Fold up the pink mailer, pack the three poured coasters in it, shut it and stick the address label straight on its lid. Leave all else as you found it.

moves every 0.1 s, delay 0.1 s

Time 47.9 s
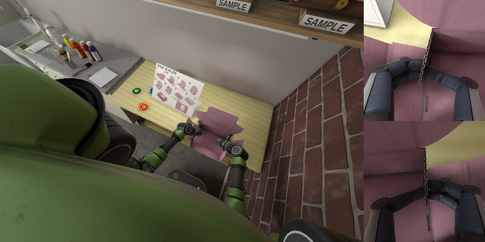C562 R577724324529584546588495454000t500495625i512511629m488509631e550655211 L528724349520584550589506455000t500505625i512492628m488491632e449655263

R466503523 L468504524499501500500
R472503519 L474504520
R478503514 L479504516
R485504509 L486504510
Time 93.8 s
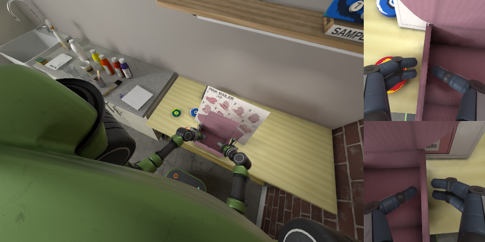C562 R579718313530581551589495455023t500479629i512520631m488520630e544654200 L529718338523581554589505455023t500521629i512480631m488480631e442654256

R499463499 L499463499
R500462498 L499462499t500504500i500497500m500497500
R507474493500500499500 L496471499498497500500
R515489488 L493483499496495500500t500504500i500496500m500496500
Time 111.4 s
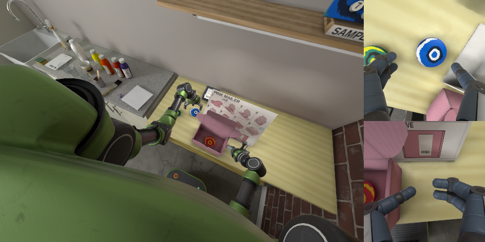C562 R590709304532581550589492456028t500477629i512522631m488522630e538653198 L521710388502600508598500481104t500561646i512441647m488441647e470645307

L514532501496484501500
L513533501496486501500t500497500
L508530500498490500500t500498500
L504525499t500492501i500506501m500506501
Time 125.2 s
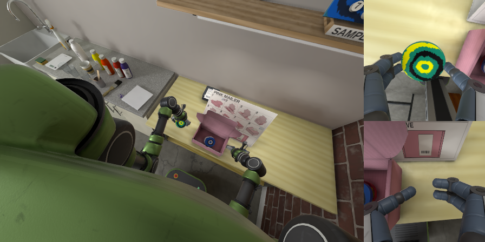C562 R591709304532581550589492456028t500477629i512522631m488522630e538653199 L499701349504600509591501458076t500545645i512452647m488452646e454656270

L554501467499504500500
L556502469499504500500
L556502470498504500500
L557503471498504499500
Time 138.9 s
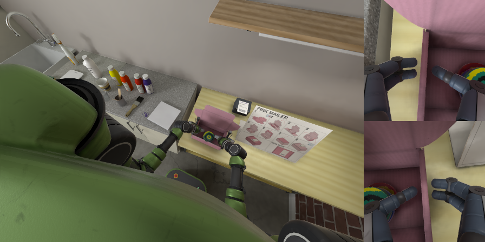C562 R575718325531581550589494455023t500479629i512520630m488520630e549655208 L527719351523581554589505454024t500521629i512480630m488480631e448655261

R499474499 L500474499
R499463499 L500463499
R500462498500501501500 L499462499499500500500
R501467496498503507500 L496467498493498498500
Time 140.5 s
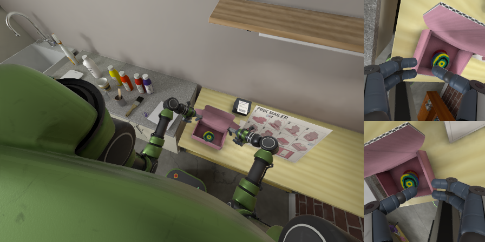C562 R579690318480594529566534434023t500479629i512520630m488520630e553656219 L518690349536593501593465488024t500521629i512480630m488480631e454656268

R507478498492508521500 L494478503479492494500
R507477500491508521500 L495477505478491494500
R507476501491509521500 L496476507478491494500
R508475502491509521500 L497475508478491494500
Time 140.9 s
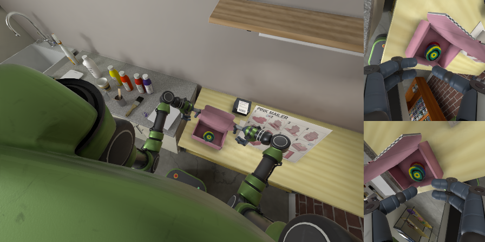C562 R581683318460589523550542424023t500479629i512520630m488520630e557655224 L516683350543589482590457506024t500521629i512480630m488480631e455655275

R508475503491509521500 L498475508478491494500
R508475504491509521500 L498475508478491494500
R507475505491509521500 L499475508478491495500
R507477506491509520500 L500476509478491495500
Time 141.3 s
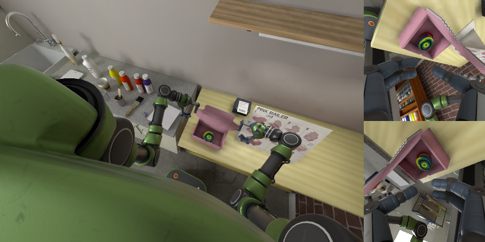C562 R583674319442579520531544416023t500479629i512520630m488520630e563654230 L516674352551579466586456527024t500521629i512480630m488480631e456654282

R506478508491509520500 L503478510478491495500
R504482513491509520500 L507482512478491494500
R503486518491509521500 L512486514479491494500
R501492526491509521500 L520492517479491494500
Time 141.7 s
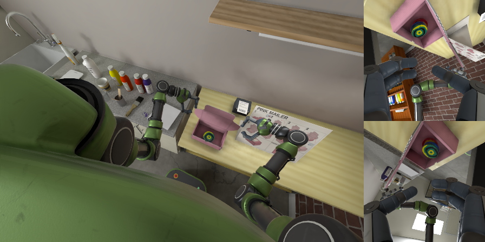C562 R585667322427566519512540409023t500479629i512520630m488520630e568653234 L518667355560565453579460546024t500521629i512480630m488480631e457653289

R498498532491509521500 L527498519479491494500
R497502538491509521500 L532502521478491494500
R496504539492509519500 L533504520479492495500
R497503528494506514500 L524503514485494496500
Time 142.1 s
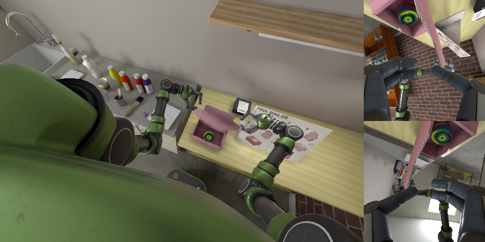C562 R584666331416550520496532405023t500479629i512520630m488520630e572651240 L525666361567550446573468561024t500521629i512480630m488480631e459651295

R498501515497504507500 L513501507
hold
hold
hold
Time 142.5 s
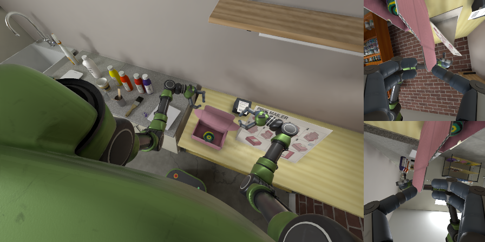C563 R583667338412541523487526404023t500479629i512520630m488520630e574649243 L531667364572540443568474568024t500521629i512480630m488480631e460650299

hold
R486500504t500501500i500499500m500499500 L512500491t500499500i500501500m500501500
R473499508t500504498i500497499m500497499 L524500484t500496499i500503499m500503499
R463499512t500501500i500499500m500499500 L533499479t500496500i500504500m500504500
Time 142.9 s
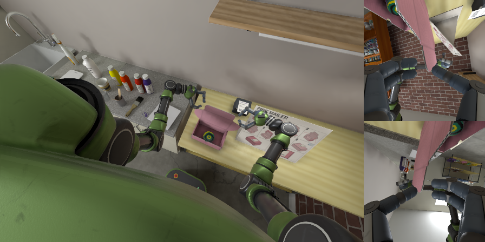C562 R583666339412541523487526404023t500480629i512520630m488520630e574649243 L532667364572540444568474568024t500521629i512480630m488480631e461650299

R464499512t500503499i500497499m500497499 L532498480t500498499i500502499m500502499
R475499509t500502501i500498500m500497500 L522498486t500495498i500504499m500505499
Rt500502500m500498500 L512499492t500499500i500501500m500501500
Rt500506498i500496499m500496499 L504500497t500496499i500503499m500503499
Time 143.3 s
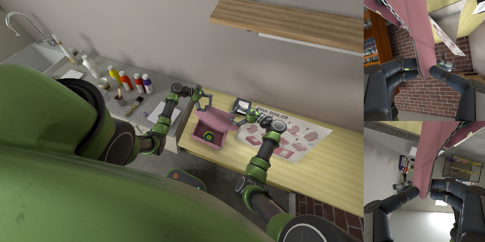C562 R571666343412541523487526404016t500483629i512517630m488516630e569651242 L543666358572541444568474568015t500516628i512484629m488485630e463651295

Rt500501500i500500501m500500501 Lt500501502i500500501m500500501
R499500499t500503499i500498500m500498500 Lt500498500i500502500m500502500
Rt500503502i500496501m500496501 Lt500497502i500504501m500504501
hold
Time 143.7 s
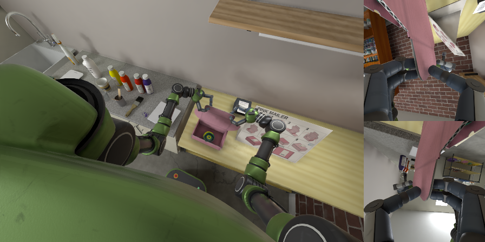C563 R571667344412541523487526404011t500486628i512515630m488514630e569651242 L543667357572541444568474568012t500515628i512486630m488486630e463651295

Rt500503501i500496500m500495500 Lt500496501i500504501m500504501
Rt500499500i500498500m500495500 Lt500495500i500499500m500505500
Ri500501500m500495500 Lt500499500m500505500
Rm500495500 Lt500501500m500505500
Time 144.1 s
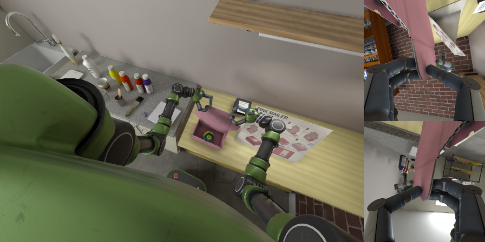C562 R571666344412541523487526404005t500489629i512512631m488509630e569651242 L543667357572541444568474568005t500511630i512488631m488490631e463651295

Rt500503499i500498499m500499499 Lt500497498i500504499m500501499
Rt500506497i500495498m500499498 Lt500492495i500507497m500503497
Lt500489493i500509496m500505496
Rt500504498i500495498m500499499 Lt500492494m500504497
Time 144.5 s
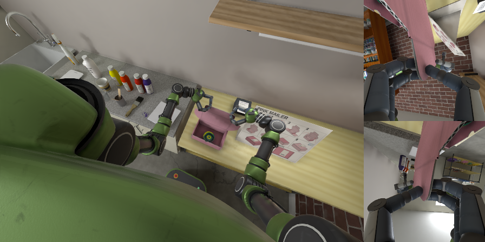C563 R571667344412541523487526404002t500490628i512512631m488506629e569651242 L543667357572541444568474568001t500509629i512488630m488495629e463651295

Rt500504498 Lt500492495
Rt500505497i500494497m500498499 Li500508496
R500499498501500500500t500506497m500497499 L498500499501500499500i500509496m500504498
R497503492506500497500t500506496i500493496m500497498 L496503493506500497500
R494507487512500494500t500507496i500492496m500496498 L493507487512500495500
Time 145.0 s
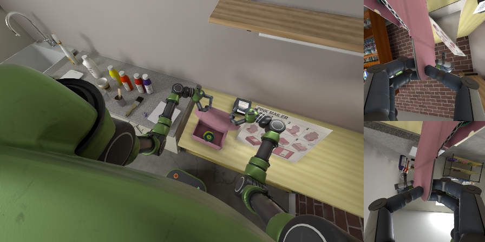C563 R571667344412541523487526404000t500491628i512511630m488505629e569651242 L544667357572541444568474568000t500508628i512488630m488495629e463651295

R494509486517500491500t500507495 L493509487518500493500
R496510490520501489500t500508496m500496498 L494510490521499491500
R498511495521501488500 L497511496522499491500
R500512498521501488500 L499513499522499491500
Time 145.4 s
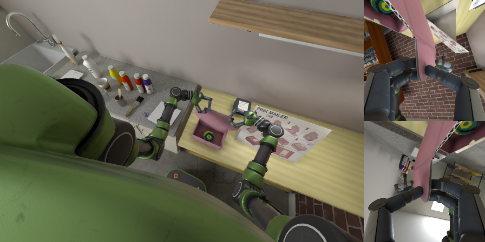C562 R570668341416544530490542410000t500491628i512510630m488504628e566653238 L542668355575544451566458563000t500508628i512490630m488495629e461653290

R500512499521501488500 L499513500523499491500
R500511498521501487500i500496498m500494497 L498512498523500491500i500504498m500506496
R499510496522501487500 L497511496524500491500
R498510495522501487500m500492495 L497510495524499491500
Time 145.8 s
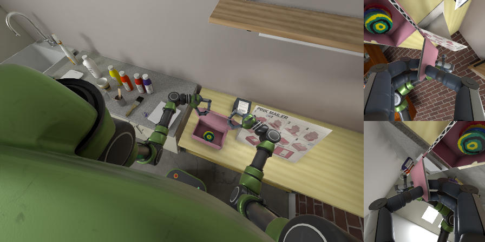C562 R569671340422547542496563422000t500491628i512507629m488506630e562654232 L542671354580547463560437550000t500508628i512492629m488493630e459654284

R498510495522501487500 L497510495524499491500
R499510496521501487500 L498511497523499491500t500492496m500508495
R499511498521501486500 L498512498523499491500
R500512498521501486500 L499512499523499492500
